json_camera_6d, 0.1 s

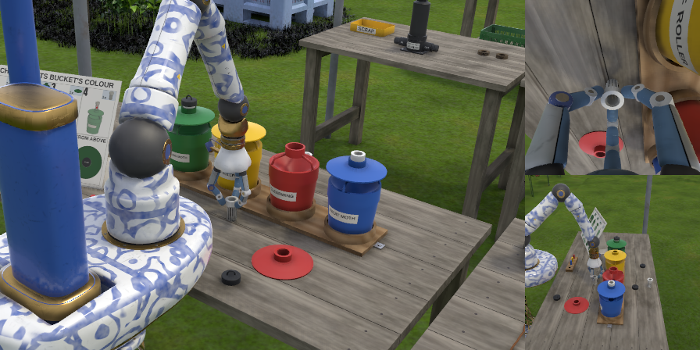R -77 62 1714, -3 90 44, 97 -7 21, 30, tips 0 -23 146, 20 11 146, -20 11 146. Base. Camera 875, 4 -90 -44
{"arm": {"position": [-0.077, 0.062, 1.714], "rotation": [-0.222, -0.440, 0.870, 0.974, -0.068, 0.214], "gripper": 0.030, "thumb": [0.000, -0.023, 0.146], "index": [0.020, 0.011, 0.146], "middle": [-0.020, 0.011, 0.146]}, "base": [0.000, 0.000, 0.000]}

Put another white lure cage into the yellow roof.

{"arm": {"position": [-0.077, 0.061, 1.714], "rotation": [-0.222, -0.441, 0.870, 0.974, -0.069, 0.214], "gripper": 0.013, "thumb": [0.000, -0.006, 0.138], "index": [-0.001, -0.001, 0.134], "middle": [0.001, -0.001, 0.134]}, "base": [0.000, 0.000, 0.000]}
